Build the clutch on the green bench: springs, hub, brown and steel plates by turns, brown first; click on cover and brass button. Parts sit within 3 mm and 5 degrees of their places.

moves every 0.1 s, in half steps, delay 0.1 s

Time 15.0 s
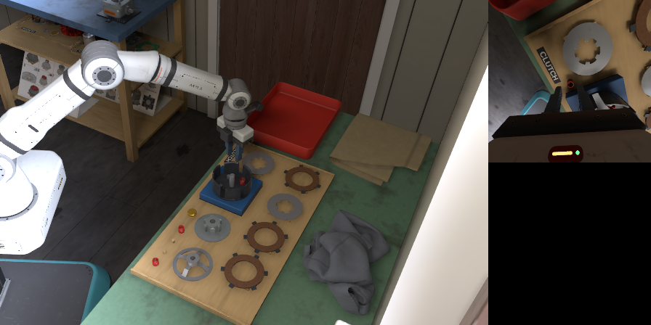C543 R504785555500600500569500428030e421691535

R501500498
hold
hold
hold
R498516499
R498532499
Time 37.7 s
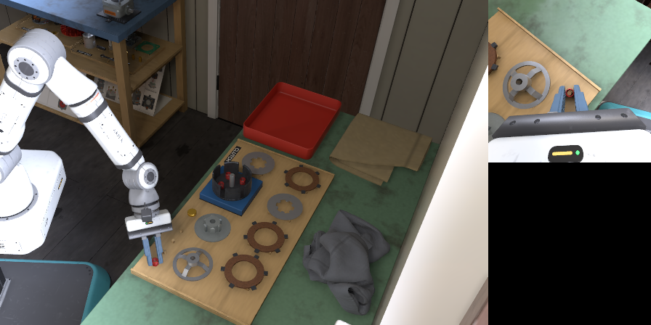C543 R454794461516584448405499469016e394667504

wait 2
R500482500
R501466503
R512456517
R530456536
R549460556
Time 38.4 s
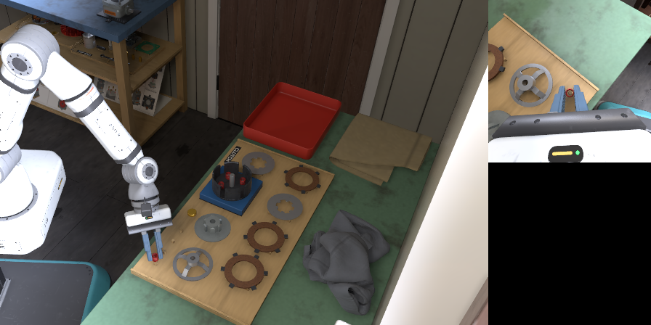C543 R455788462516584448405500470016e391665505

R560462570
R567464578
R570466581
R569468583
R570468581
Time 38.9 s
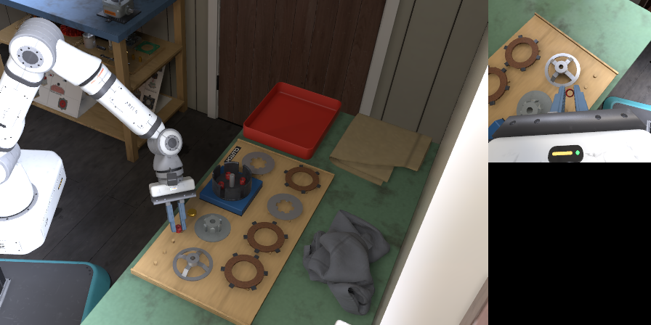C543 R470778479516584447405499470016e393666513

R570468581
R570466581
R568466581
R568468581
R569474579
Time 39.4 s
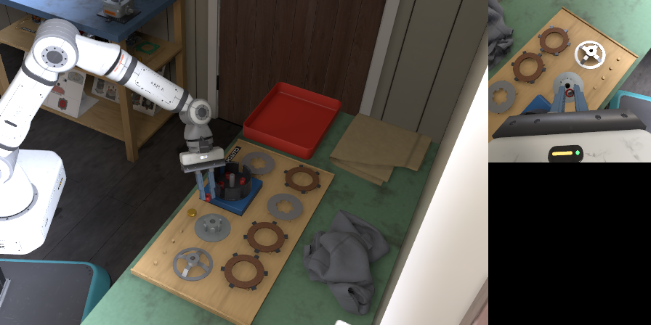C543 R488770500516584447405499470016e401671522

R566484575
R555506566
R544528552
R527540532
R513540515
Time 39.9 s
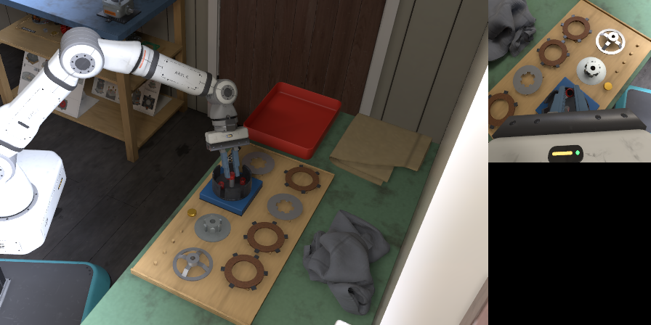C543 R504769518516583447405499470016e412681531

R503524504503498499500
R500512500
hold
hold
hold
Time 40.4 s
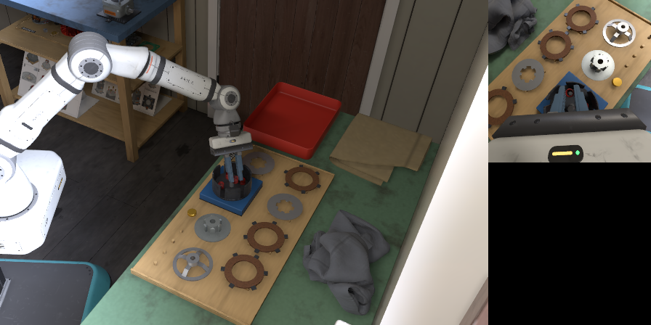C543 R506775520517584448405500469016e415684532

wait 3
R501516498
R501532498
R501540498
R501532498
R500524500
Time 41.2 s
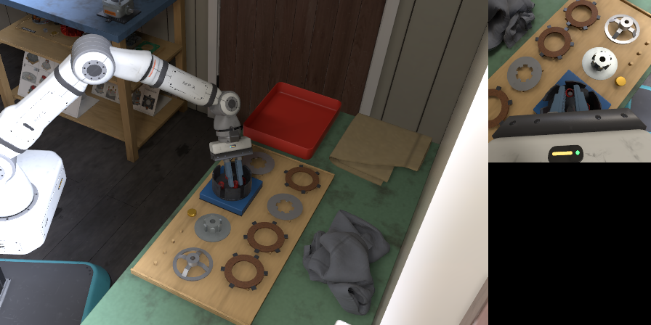C543 R506780519516584448405500469016e417686532

R500520500
R500518500
R498516499500500500510
R498512499500500500506
hold
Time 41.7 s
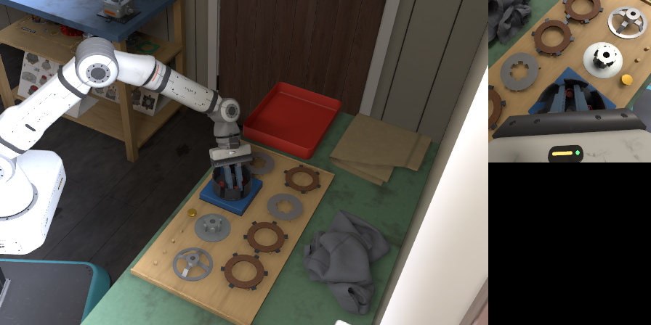C543 R506785519517584448405500469016e418688533

hold
hold
hold
R500468500
R500438500500500500540
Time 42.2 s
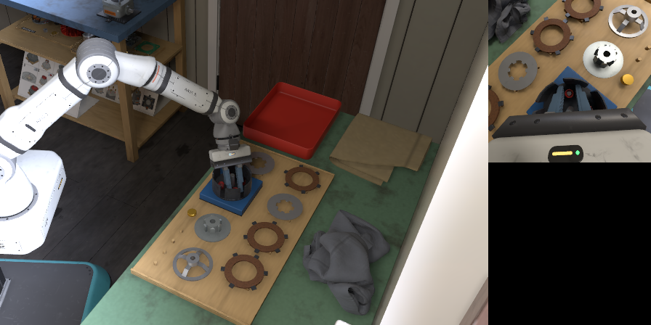C543 R506786519516584448405500469022e419688533

R498416499500500500540
R497420496498496499540
R491440482495484496536
R480468467492474494500
R476492458490468493500
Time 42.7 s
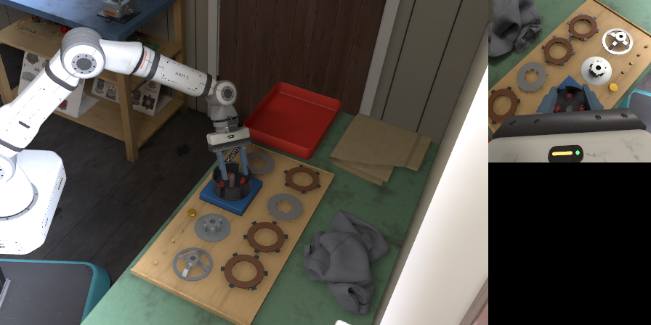C543 R505769517522583448407501462054e411680531

R476506458491466491500
R475514459491464491500
R472516460491464491500
R474520461491464491500
R474522461491466491500
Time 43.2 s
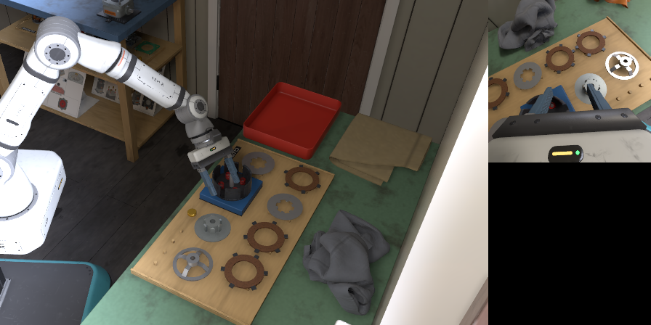C543 R498771507543576451423502436068e400671525

R474522461490466493500
R475522464490468493500
R478524467492470494500
R480522473494474495500
R483522479495478496500
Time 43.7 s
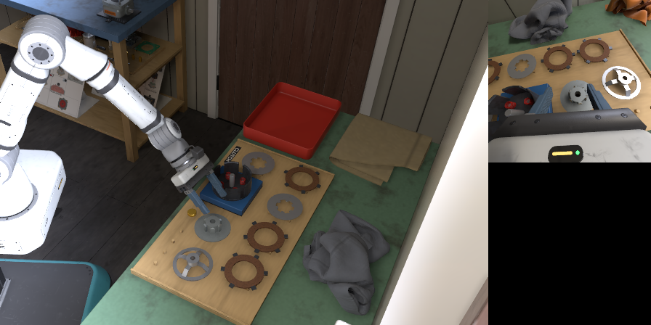C543 R492777498560569461445501417068e395667519

R488522483495484496500
R493516490497490496500
R497508496
hold
R500500500
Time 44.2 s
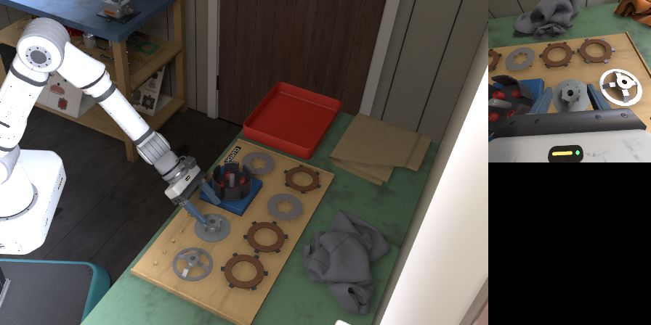C543 R489781495566567466454500411068e395667515

hold
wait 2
R509512495
R515526492499502502500
R515534492
R508534497
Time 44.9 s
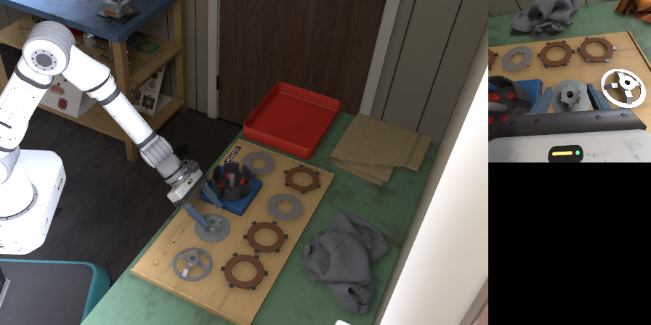C543 R491784494565567465453500412068e398669515

R501532498
R500530500
R500522500
R500514500
R500506500
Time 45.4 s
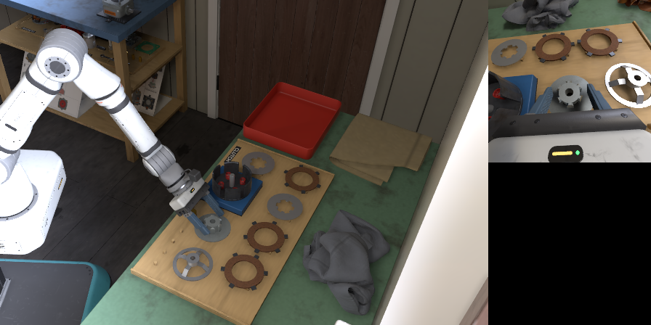C543 R492792494565567465453500412068e404673515

hold
hold
R498500499498500499496
hold
R500500500500500500500
R500500500500500500496
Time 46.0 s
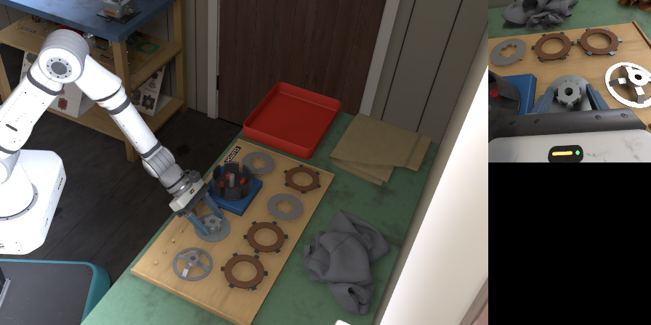C543 R492792494565567464453499412064e405674515

hold
R500500500500500500496
hold
R500500500500500500496
hold
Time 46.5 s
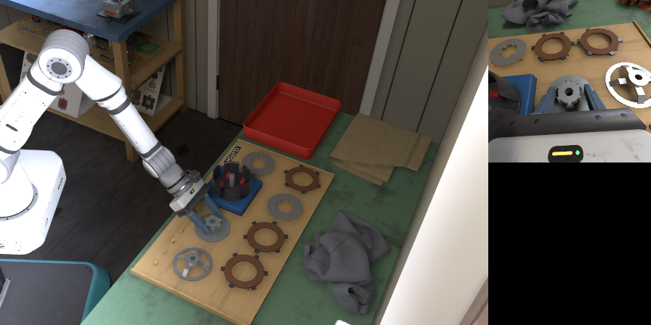C543 R492792494565567464453499412052e405674515

R500500500500500500496
hold
R500498500500500500496
hold
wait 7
R497480501
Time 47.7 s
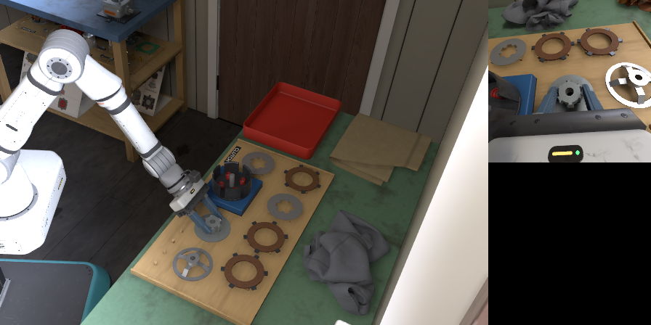C543 R492792494565567464453499412050e405674515

R499460502
R500436504500502500500
R504422511500504500500
R507416528500510500500
R510418544501516498500
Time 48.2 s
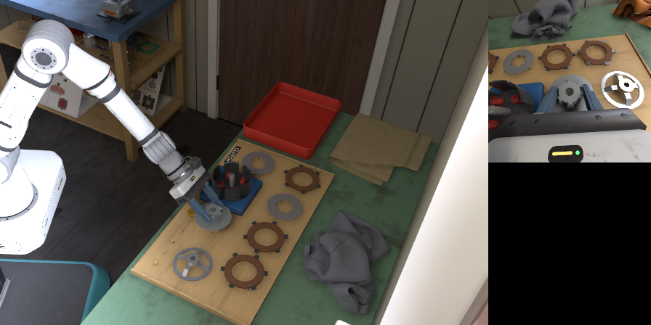C543 R492779495564567463451499413050e397668516

R516436569501524498500
R521452587500532500500
R522472603499538502500
R521486607502540501500
R519500602502538501500
